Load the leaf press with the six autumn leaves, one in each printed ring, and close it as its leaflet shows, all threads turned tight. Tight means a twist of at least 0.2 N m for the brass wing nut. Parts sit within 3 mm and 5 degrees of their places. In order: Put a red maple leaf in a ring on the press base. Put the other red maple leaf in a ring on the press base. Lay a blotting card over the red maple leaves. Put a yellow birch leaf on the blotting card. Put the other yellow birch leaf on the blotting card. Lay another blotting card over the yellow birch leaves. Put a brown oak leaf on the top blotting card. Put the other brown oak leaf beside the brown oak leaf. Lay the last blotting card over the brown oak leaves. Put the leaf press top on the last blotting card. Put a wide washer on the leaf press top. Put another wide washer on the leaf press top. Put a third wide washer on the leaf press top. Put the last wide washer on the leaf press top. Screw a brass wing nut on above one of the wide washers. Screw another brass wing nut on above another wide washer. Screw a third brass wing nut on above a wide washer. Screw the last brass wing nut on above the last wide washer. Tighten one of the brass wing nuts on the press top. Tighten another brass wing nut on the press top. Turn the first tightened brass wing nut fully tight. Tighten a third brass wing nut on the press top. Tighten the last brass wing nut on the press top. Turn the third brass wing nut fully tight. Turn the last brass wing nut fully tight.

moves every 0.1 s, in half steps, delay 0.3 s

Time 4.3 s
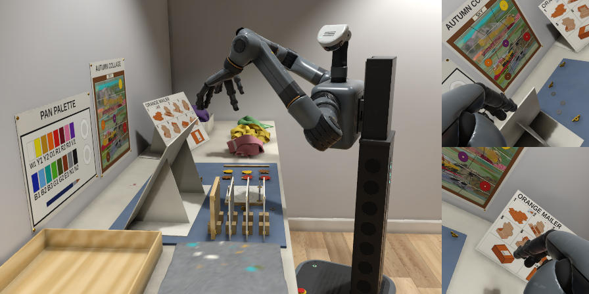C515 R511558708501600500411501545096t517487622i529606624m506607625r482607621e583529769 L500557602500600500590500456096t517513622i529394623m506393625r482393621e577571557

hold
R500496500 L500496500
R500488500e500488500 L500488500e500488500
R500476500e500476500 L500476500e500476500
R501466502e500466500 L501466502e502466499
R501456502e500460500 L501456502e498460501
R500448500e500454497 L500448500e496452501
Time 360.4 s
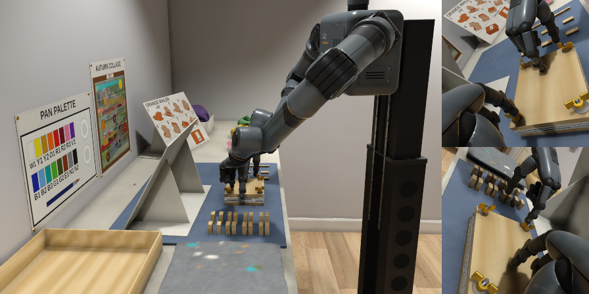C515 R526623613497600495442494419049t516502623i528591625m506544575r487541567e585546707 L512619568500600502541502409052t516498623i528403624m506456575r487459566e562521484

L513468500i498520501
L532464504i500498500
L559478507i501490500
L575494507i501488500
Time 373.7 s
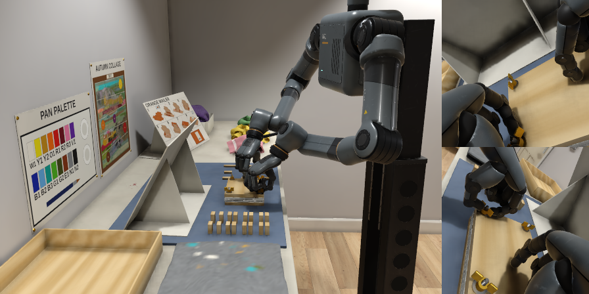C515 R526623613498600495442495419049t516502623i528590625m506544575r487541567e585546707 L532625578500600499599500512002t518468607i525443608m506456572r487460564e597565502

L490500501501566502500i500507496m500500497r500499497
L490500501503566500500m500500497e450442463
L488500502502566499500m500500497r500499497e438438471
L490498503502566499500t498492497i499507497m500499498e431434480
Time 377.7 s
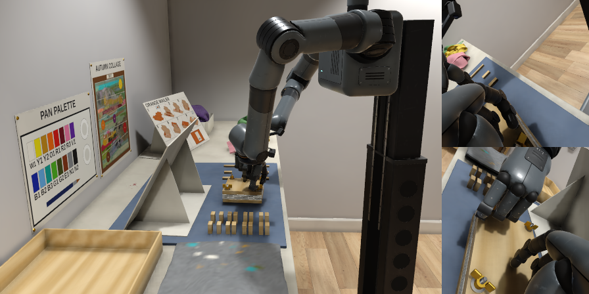C515 R526623614497600495442495419047t516502623i527587625m506544575r487541567e585546707 L530617579500600499475500403016t513476607i526432609m506456575r487460567e540498505

Ri499494500 L477446485500434500500
Ri499495501 L476446487500434500500t501500501
Ri499496501 L472448489500434500500
Ri500497501 L468448490500434500500
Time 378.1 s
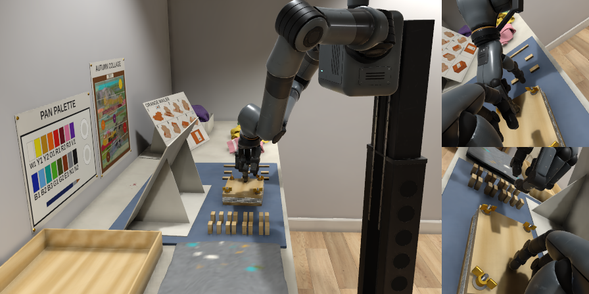C515 R526623614497600496442495419047t516502623i527586625m506544575r487541567e585546707 L526603576500600500522500402015t516475607i526432609m506456575r487460567e551495489

Ri500497501 L465450493498434501500
Ri500498501 L461454494498434501500
L456458498500434500500
Ri500499500 L449474504500434500500e470510523
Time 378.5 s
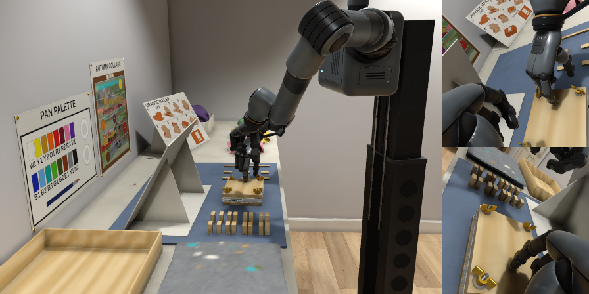C515 R526623614497600496442495419047t516502623i527587625m506544575r487541567e585546707 L521593574500600500561500421015t517476608i526432609m506456575r487460567e558497483

L444494511500434500500e451518542
Ri500499500 L451520516500434500500
Ri500499500 L465544517498434501500
Ri500500501 L480558517498434501500
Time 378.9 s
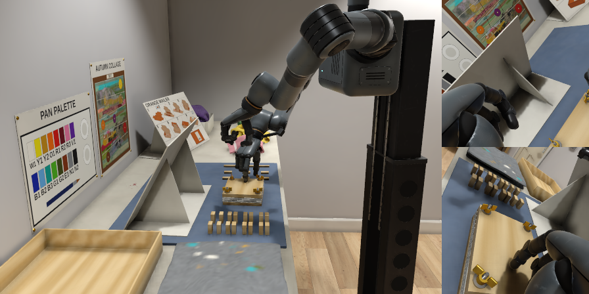C515 R526623614497600496442495419048t516502623i527588625m506544575r487541567e585546707 L511584574500600500594500465015t517476608i526432609m506456575r487460567e554500486

L490564516498434501500e461568568
Ri500501501 L499566514499434498500e469570571
Ri500501500 L502566512499434498500e481572567
Ri500501500 L506566510498434501500e491574566
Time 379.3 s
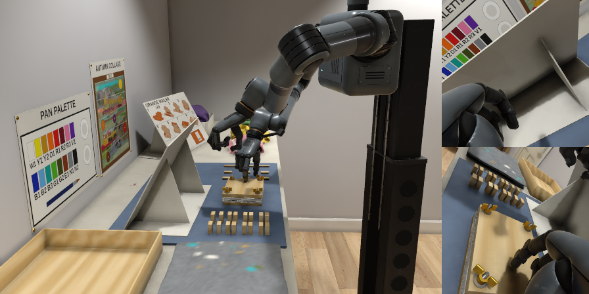C515 R526623614497600495442495419048t516502623i527588625m506544575r487541567e585546707 L505592577500600500599500514015t517476608i526432609m506456575r487460567e545514499

Ri500501500 L509564508498434501500e498572565
Ri500501500 L512562508499436498500e505568561
Ri500502500 L514560507499436498500e511564559
L511550507500448500500
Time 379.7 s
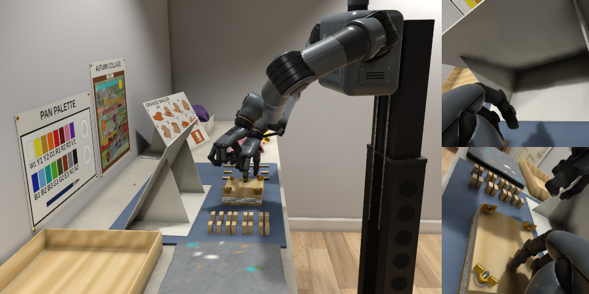C515 R526623614498600495442495419048t516502623i527589625m506544575r487541567e585546708 L505604579500600500584500555015t517475608i526432609m506456575r487460567e543525509

L508538503500462500500
Ri500502501 L503520500500478500500
L499508498
hold
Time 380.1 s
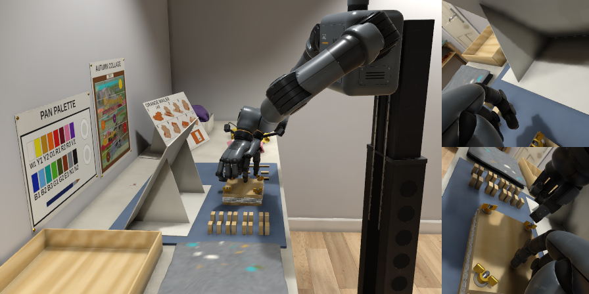C515 R526623615498600495442495419048t516502623i527590625m506544575r487541567e585546708 L508616580500600500551500586015t517476608i526432609m506456575r487460567e545539521

hold
Ri500503500
hold
hold
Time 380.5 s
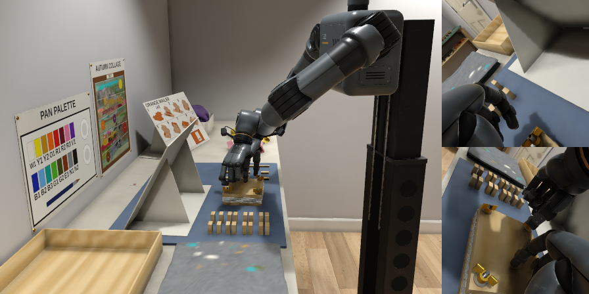C515 R526623615497600495442495419048t516502623i527589625m506544575r487541567e585546708 L509618581500600500542500591015t517476608i526432609m506456575r487460567e546541523

Ri500503500 L493502495
hold
Ri500503500
Ri500504500
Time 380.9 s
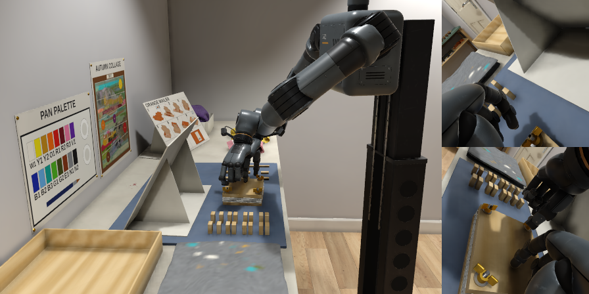C515 R526623615497600495442495419048t516502623i527590625m506544575r487541567e585546708 L509618580500600500543500590015t517476608i526432609m506456575r487460567e546541523

hold
L492508499t500496500i499504500
L480518501499504498500t500490500i499510500
L475526505t501496499i500503499r500500499
L483528504502504499500t500502500i500501500r500501500
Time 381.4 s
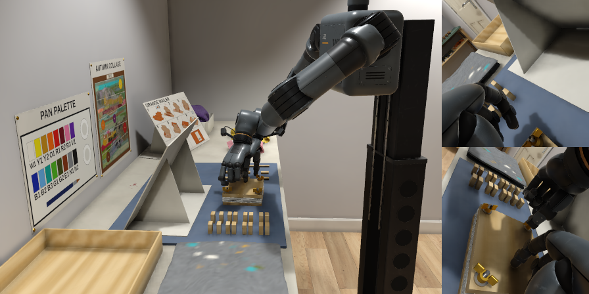C515 R526623615497600495442495419049t516502623i527590625m506544575r487541567e585546708 L509618580500600500543500590015t517475608i526432609m506456575r487460567e546541523

L493526498t500501500i500503500r500501500
Ri500504500 L497516497i500504501r500500501
L497506497500506500500t500497500i499505500r500499500
L496502498500520500500t500496500i500502500e492486488
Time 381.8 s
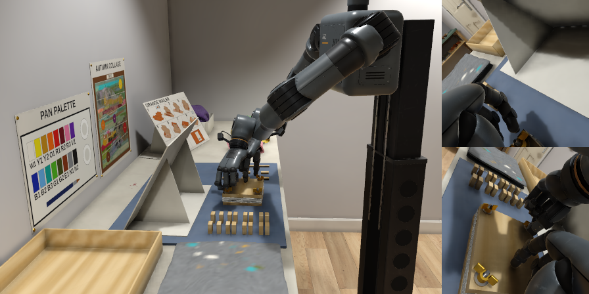C515 R526623615498600495442495419049t516502623i528590625m506544575r487541567e585546708 L505623581501600499545500589009t517471608i525437608m506456575r487460567e546542526

L493502498501538502500t500496500i500500499
L493502498501554502500t500496500i500499500
Ri500505500 L493502498502564499500t501498498i500504498m500500499r500500499e490464461
L492502497502566499500t501498498i500506498m500500497r500500497
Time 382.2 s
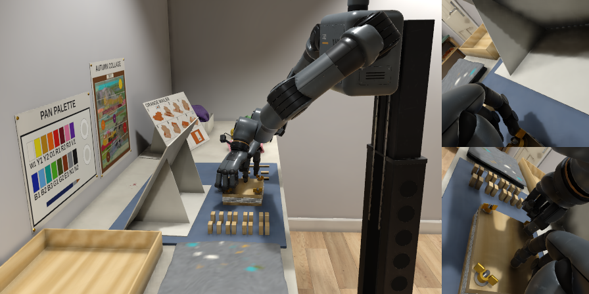C515 R526623615497600495442495419049t516502623i528590625m506544575r487541567e585546708 L505624581500600499558501581003t517468608i525441609m506456575r487460567e545540523

L492502497502566499500t501497498i500508497
L493502498500566500500t500495498m500500497r500500497e494458463
L492502499501568502500t501494498i500506497m500500497r500500497
L492502499503568500500t501493497i500506497m500500497r500500497
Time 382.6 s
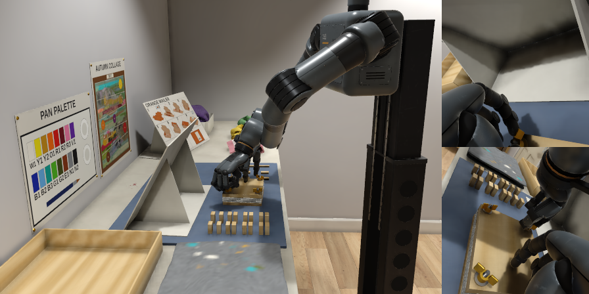C515 R526623615497600495442495419049t516502623i528590625m506544575r487541567e585546708 L505625581500600499589500545002t517467607i525443609m506456573r487459564e543533515

L490502498502566499500t501494498m500500497r500500497e500460466
L489502499502566499500t501495498i500505498m500500497r500500497e496460477
Ri500505499 L489502499502566499500t501496499i500504498m500500497e499464477
L489502499502566499500t501497499i500503499m500500497r500499498e502470480
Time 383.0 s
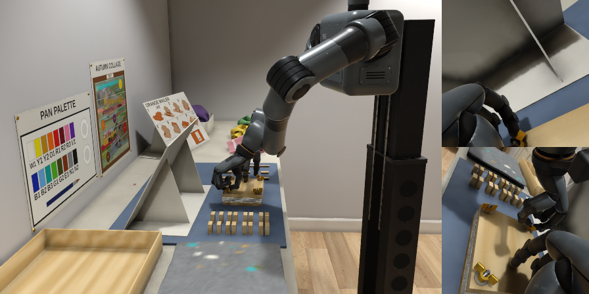C515 R526623615497600496442495419049t516502623i528590625m506544575r487541567e585546708 L505625581500600499600500496001t517467607i525444609m506456569r487459561e543524508

L489502499502566499500t500497499i500502499e501476486
L489502499502566499500t499498499m500500501r500499500e502482487
Ri500504500 L489502499503566500500i500501499m500500502r500500502e502488490
L488502502503566500500m500500503r500500503e502496496
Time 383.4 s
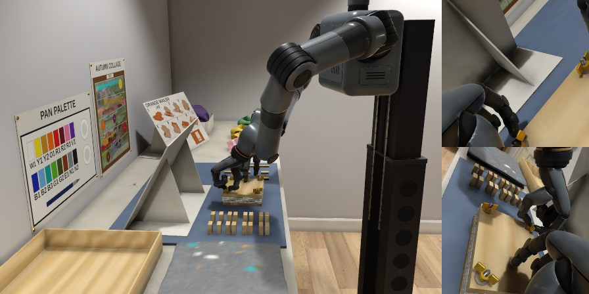C515 R527623615498600496442495419049t516502623i528591624m506544575r487541567e585546708 L505624581500600499589499455002t519469608i525444609m506456566r487459558e543519505

L490502501500566500500t497497499m500500503r500501504
Ri500503501 L488502502500566500500t496496499i500503498m500500503
L488502502502566499500t496494499i500504498m500500501r500500501
L488502502502566499500t495493498i500505497m500500498r500499498
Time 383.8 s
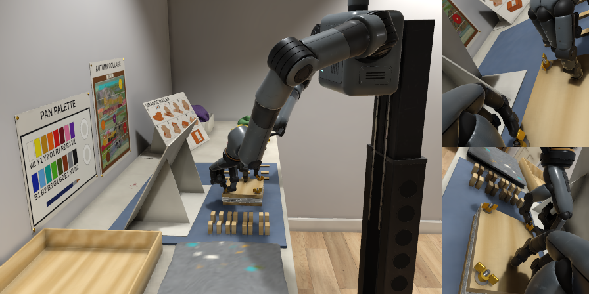C515 R527623615498600496442495419049t516502623i528591624m506544575r487541567e585546708 L505624581500600499557499418004t521470608i525443610m506456568r487459560e543516503

L488502502502566499500i500506497m500500497r500500497
L490502503502566499500t494493497m500500497r500500497
L490502503502566499500m500500497r500499497
L490502503501560502500i500507496m500500497r500499498
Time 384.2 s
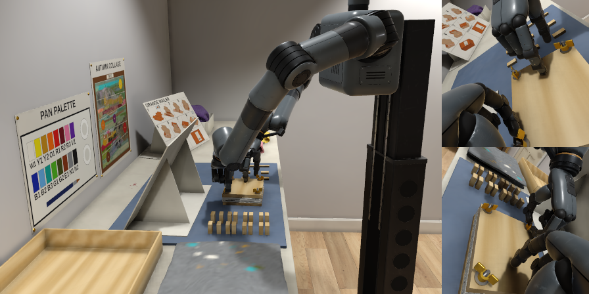C515 R526623615497600496442495419049t516502623i528591625m506544575r487541567e585546708 L505624582500600499504499400005t522470608i525442610m506456568r487459561e542519507

L490502503501554502500r500499498
L490502503500548500500t493492497m500499498
L490502503500536500500
L490502503500520500500t492491496i500509495
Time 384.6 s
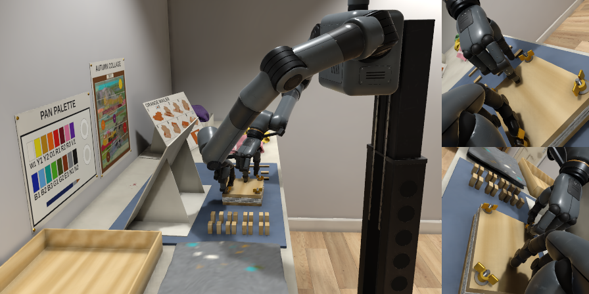C515 R526623615497600496442495419049t516502623i528591625m506544575r487541567e585546708 L505624582500600499461499408005t523470609i525441610m506456564r487458558e539521515

hold
hold
L488502502502484499500t495494498i500506497
L487502500502468499500t499499500i500501500
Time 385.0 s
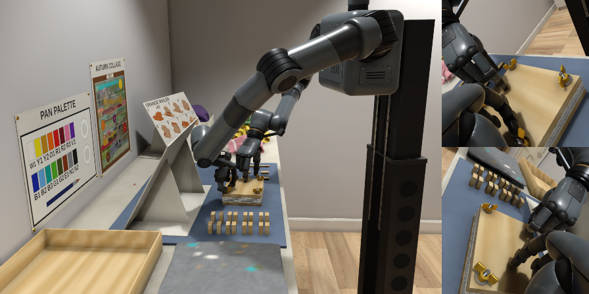C515 R526623615497600496442495419049t516502623i528591625m506544575r487541567e585546708 L505624582500600499447499416006t524470609i525441610m506455563r486458557e538522519

L487502500500462500500t501501500i500499500
Ri500503499 L487502500500462500500t501503500i500498500
L490500501500472500500t500504500i500496500
L494500500501482502500t500504500i500496500
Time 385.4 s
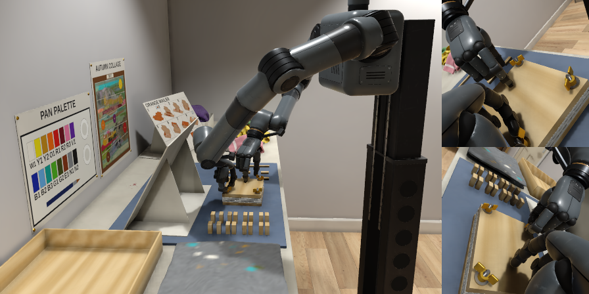C515 R526623615497600496442495419049t516502623i528591625m506544575r487541567e585546708 L505624582501600499460499409005t523469608i525442610m506455563r486458557e538522516

L496498498503488500500t498507500i501491499m500501504r500501503
Ri500502501 L499498498502488499500t496504499i501493499m500500506r500502506
L496498498500488500500t495501499m500500506r500502507
L496498498500488500500t495499500i500499500m500500506r500501506
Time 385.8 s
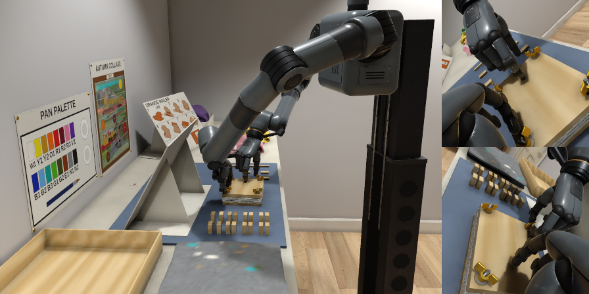C515 R526623615498600496442495419049t516502623i528591624m506544575r487541567e585546708 L504624582500600500478500402013t524475608i525436610m506455564r487458557e540521511

L496490498500484500500t497499500m500501505r500500504
L500480497500478500500m500501504
L523468493500480500500m500500503
L552464490500486497500r500500501
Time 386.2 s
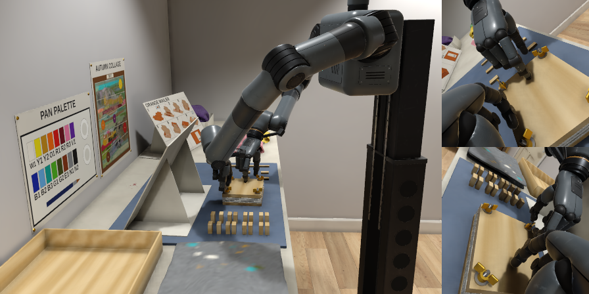C515 R526623615498600495442495419049t516502623i528590625m506544575r487541567e585546708 L504622582500600499488499401016t518476608i526431609m506456572r487460565e541519509

Ri500503501 L576478485m500500501
L588498483500498500500
L574514485
L551520488
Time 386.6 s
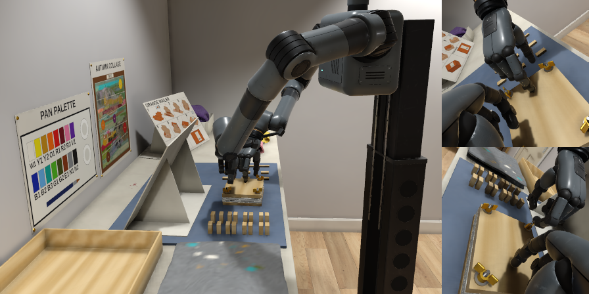C515 R526623615498600495442495419049t516502623i528590625m506544575r487541567e585546708 L512616581500600499499499400016t518476608i526431609m506456575r487460566e542512503

L525516495500502497500
L506508498
Ri500503499
hold
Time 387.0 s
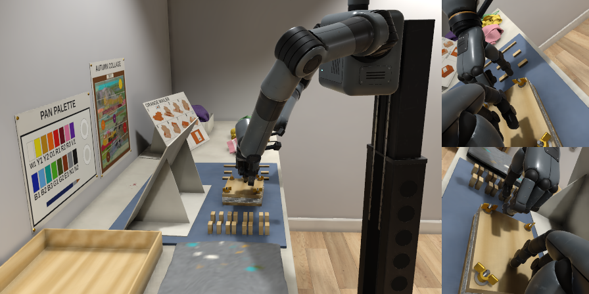C515 R526623615497600495442495419049t516502623i528590626m506544575r487541567e585546708 L527618578500600499500499400016t518476608i526431609m506456575r487460567e546510496

L497504497t500497500i500503500
L509512492t499492500i499509500
L521522487500502500500t500497499i500502499
L517530489t501492497i500508496m500500498r500500498
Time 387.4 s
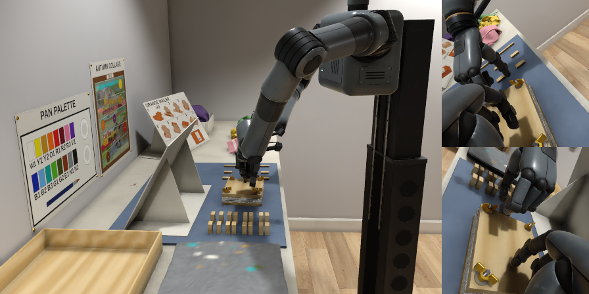C515 R526623615498600495442495419049t516502623i528591625m506544575r487541567e585546708 L527618578500600499499499400015t518475608i526432609m506456575r487460567e546510496

L503530495t500499500i500504500m500500499r500501500
L497520500m500500501r500500501
L497508500502502499500t499500502i500502502m500500501r500500501
L496502498500516500500t500498500
